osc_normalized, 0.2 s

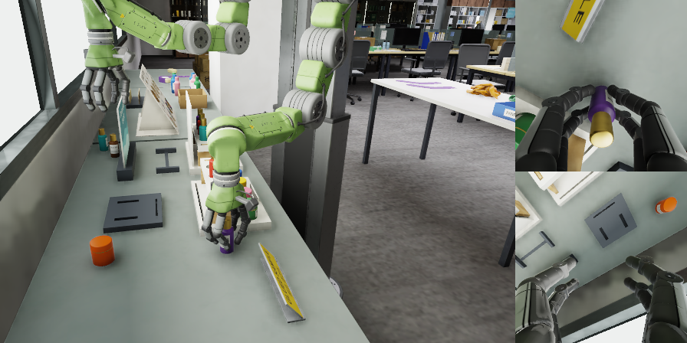R 566 -153 299, 0 0 -100, 88 47 0, 72, tips 18 -44 146, 18 44 146, -18 44 146, -18 -44 146. L 496 242 33, 0 0 -100, 100 3 -1, 17, tips 19 16 147, 18 -17 147, -18 -18 147, -18 19 146. Base. Camera 991 823 536, -66 -64 -39, -71 71 3

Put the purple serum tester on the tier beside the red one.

[0.000, 0.000, 0.000, 0.000, 0.000, 0.000, -0.15, 0.000, 0.000, 0.000, 0.000, 0.000, 0.000, 0.000, 0.000, 0.000, 0.000, 0.000, 0.000, -0.001, 0.003, -0.003, 0.000, 0.000, 0.000, 1.00, 0.000, -0.021, 0.000, 0.000, 0.020, 0.000, 0.000, 0.017, 0.000, 0.000, -0.014, 0.000, 0.000, 0.000, 0.000]
